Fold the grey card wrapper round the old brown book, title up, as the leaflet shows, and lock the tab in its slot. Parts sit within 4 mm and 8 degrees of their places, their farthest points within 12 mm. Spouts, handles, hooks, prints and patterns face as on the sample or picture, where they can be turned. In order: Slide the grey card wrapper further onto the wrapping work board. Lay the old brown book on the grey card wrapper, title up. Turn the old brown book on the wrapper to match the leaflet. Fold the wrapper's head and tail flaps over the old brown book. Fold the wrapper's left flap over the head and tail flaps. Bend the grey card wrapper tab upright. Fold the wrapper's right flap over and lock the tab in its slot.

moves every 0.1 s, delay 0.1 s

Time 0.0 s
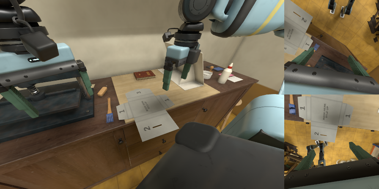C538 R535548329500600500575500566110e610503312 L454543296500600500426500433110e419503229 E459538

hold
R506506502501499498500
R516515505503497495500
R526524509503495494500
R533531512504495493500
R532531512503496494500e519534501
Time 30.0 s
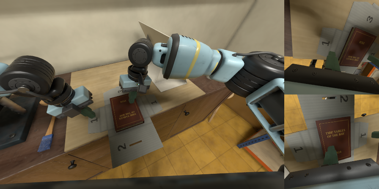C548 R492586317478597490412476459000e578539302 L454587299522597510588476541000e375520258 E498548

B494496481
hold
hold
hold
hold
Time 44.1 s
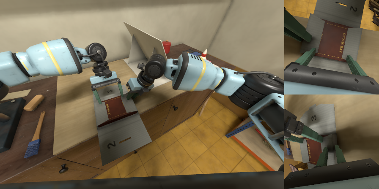C548 R489595329451587505577541549024e588552300 L465595326517591463410500457100e406535289 E498548

R509489504500498499476
R506486493504490495500
R500486479508481491500
R496488463509476489500e490480503
R494493451508475489500e488481503
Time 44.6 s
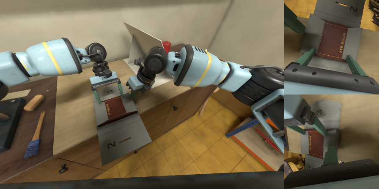C548 R491589324458591503569530566000e588547300 L465595326517591463410500457100e405535289 E498548

R493498445507474489500e486484503
R493501444506474489500e480487504
R493503445505474490500e477490504
R493505445504473490500e470490503
R493506446503473490500
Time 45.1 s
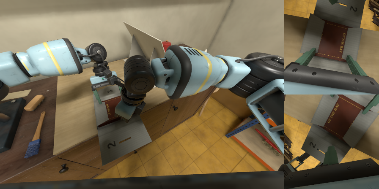C548 R487589294476597499533509594000e579539302 L465595327517591463410500457100e406535289 E498548

R493508446502474491500
R494511446501473491500
R494514449501473491500
R495518459499473491500
R498519472498475492500e468505495
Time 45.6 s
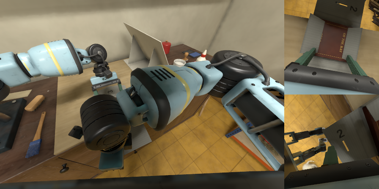C548 R484595265495600496483504599000e558538302 L465596327517591463410500457100e406536289 E498548

R499517487498485495500
R499515497
R500514502500499500500
R499513502
R499508502
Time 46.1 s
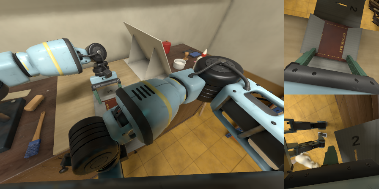C548 R483603260503600494465507593000e549541301 L465595326517591463410500457100e406535289 E498548

hold
hold
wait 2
R494498507500502500500 L499509499500500499488
R489497512500503500500
R491495509
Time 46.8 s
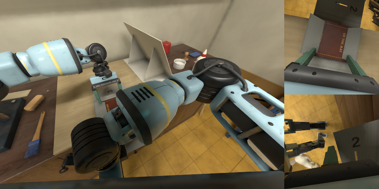C548 R482604261502600494466507594000e549542301 L465595327517591463410500457093e405535289 E498548

R495494505499501502500
R496491505498501508500
R497489505496501515500 L502508499500499499511
R497488506495501519500
R498489507495500518500
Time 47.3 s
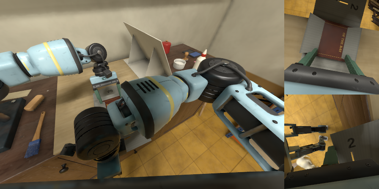C548 R480600262493599489467508594000e554543302 L464595327516592464410499457094e406535289 E498548

R499489507498494511500
R499487508502490504500 L499508498
R496481512509496501500e496477500
R494475517515504500500
R491473522518506500500
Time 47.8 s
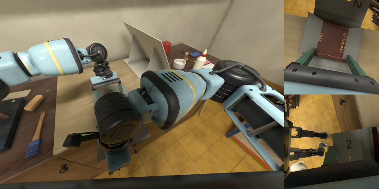C548 R479592265477596487458502591000e563543303 L465595327516592464410499457099e406535289 E498548

R490476525519504499500
R489481528519503499500
R488486528519503499500
R489494526518502500500
R490502523518501500500
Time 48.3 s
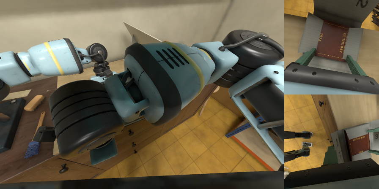C548 R473580278478594525465469588000e554525299 L465595327516592463410499457099e406535289 E498548

R492514519518501500500
R494524515517501500500
R500532508510501500500e488507499
R507535503
R513532503
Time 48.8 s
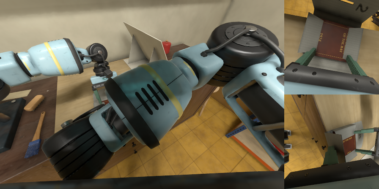C548 R471589286479585548466447578000e547525298 L465595327516592463410499457099e406535289 E498548

R515524506500500500512
R511510505
R505498505500500500518
R500491510499500500500
R497490518497500500504
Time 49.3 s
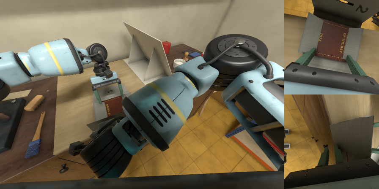C548 R476598287478585548466447578024e551529300 L465595327516592464410499457099e406535289 E498548

R495493528493500505500
R495497536489500510500
R499498533486500510500e536512504
R501498525484499508500 L499507499500500498500
R500500514484498507500 L498502502500501498500
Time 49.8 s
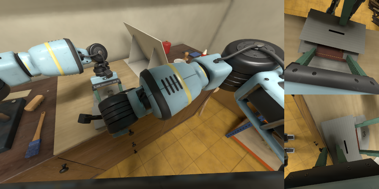C548 R475595300469588535470456585028e565533302 L465596327516592463410499457099e406535289 E498548

R500504506484497507500 L496495508500502499500
R501507501485497508500 L491485518504501501500
R501509500488498508500 L489478524507501502500
R501511500493499505500 L492484517
hold
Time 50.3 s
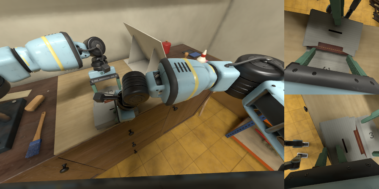C548 R475595303455589510470475592029e577541302 L461590333514594468409500459100e408533290 E498548

L499501502
hold
R501511500497500498500
hold
hold
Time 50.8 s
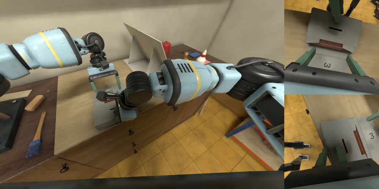C548 R475595303452587508471475592029e578543302 L461589335514594469409500459100e408532290 E498548

hold
hold
L500501502
L500501503
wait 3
L508511489497500499510
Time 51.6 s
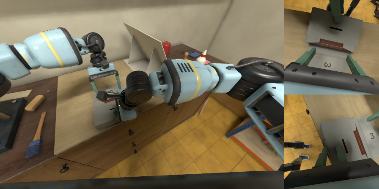C548 R475595303452587508471475592029e579543302 L461589335514594469409500459100e409532290 E498548

L515521479494500497500
L512523484495500498500
L504518495498499499500
L498511498
L495507498
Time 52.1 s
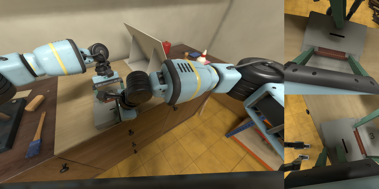C548 R475595303452587508470475592029e579543302 L465596329517592463409500459110e408537291 E498548

L495503498
L494497499
L492487509
L490481519
L494485516
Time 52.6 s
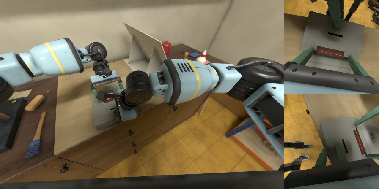C548 R475595303452587508470475592029e579543302 L463594330517591463409500459110e407536290 E498548

hold
hold
hold
L506511493
L512520485e496503499
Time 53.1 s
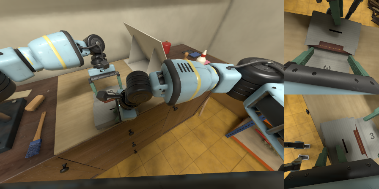C548 R475595303452587508470475592029e579543302 L462590333517591463409500458110e409535291 E498548

L509522487e496505499
L503516495
L498511498
L496509498
L494509497
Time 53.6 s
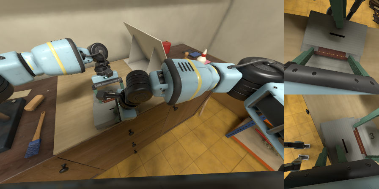C548 R475594303452587508470475592029e578542302 L465596329517592464409500458109e407536290 E498548

L492509496
hold
hold
hold
hold
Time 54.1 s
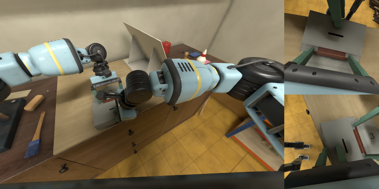C548 R475594303452587508470475592029e578542302 L464596328517592464409501458109e406536290 E498548

hold
L497502498
L497496500499498501460
L494494510502485507460
L491495523505471514460
L487495535506463516460
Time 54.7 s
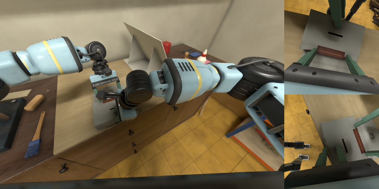C548 R475594303452587508470475592029e579542302 L463594329516593466413497451087e406534289 E498548

L485496542507462515460
L484497546508461513460e517490505
L484500546509461512460e520492507
L484504546510461510471e519498507
L485510543510461508500e519503507
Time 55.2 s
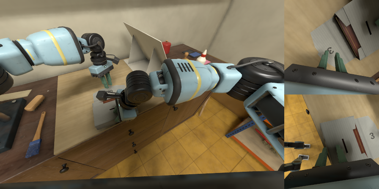C548 R475595303452587508470476592029e579542302 L455592351507599487469490405015e414529292 E498548

L488515534511461506500
L493519523511463505500
L497519511507477503500
L500516503503492501500
L500515500
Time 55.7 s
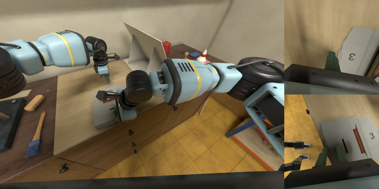C548 R475595303452587508470475592029e579542302 L450599366498600506532506406000e419531294 E498548

L500515500
L500510500
hold
hold
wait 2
L502506492
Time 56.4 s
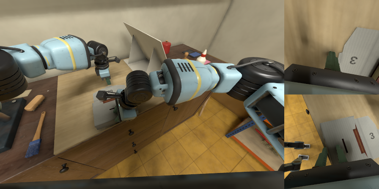C548 R475595303452587508471475592029e578542302 L449603366497600507533508406000e419532294 E498548

L503503484
L503501485
L501500493499501498500
L501499496501501492500
L501498496503501486500
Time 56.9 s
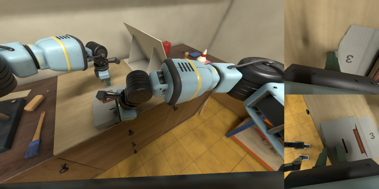C548 R475595303452587508470476592029e578542302 L450602362499600509533509406000e412530291 E498548

L501498496504501482500
L501498496504500483500
L500499496505493491500
L499500495506487499500
L499500496510488505500e493483493
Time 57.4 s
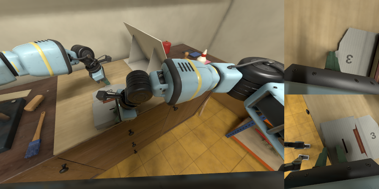C548 R475595303452587508470476592029e579542302 L450601362521596520540511409000e401532286 E498548

L500501495512493506500e495481493
L501501493509499505500
L503503490503502504500
L503501490498502506500
L501501494495501509500
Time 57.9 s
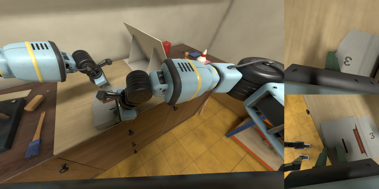C548 R475595303452587508470476592029e579542302 L451600360511591539547530417000e398525283 E498548

L502503494492501512500
L502504493489501512500
L503503494488500510500
L502502497488500507500
L501495501490501502500
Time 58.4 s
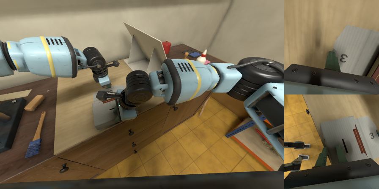C548 R475595303452587508470475592029e578542302 L452601357494596526541527413000e408523288 E498548

L498490505491501498500
L495495512491505497500
L494504517492508497500
L496506512495506498500
hold
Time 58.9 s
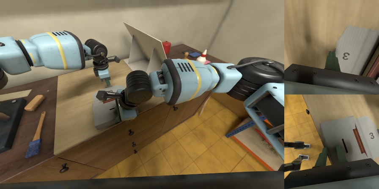C548 R475595303452587508470475592029e579542302 L450599361496599510534510407000e414528292 E498548

hold
L499501502500500500500
L499501502
hold
hold
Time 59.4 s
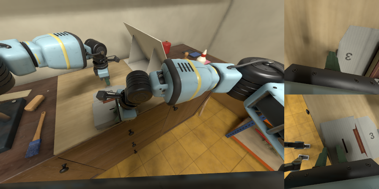C548 R475595303452587508470476592029e579542302 L450600362497600508532509406000e415529292 E498548

hold
L501508498499500499500
L503513496498500499500
L504510495
L503503495
L502498496500500499500
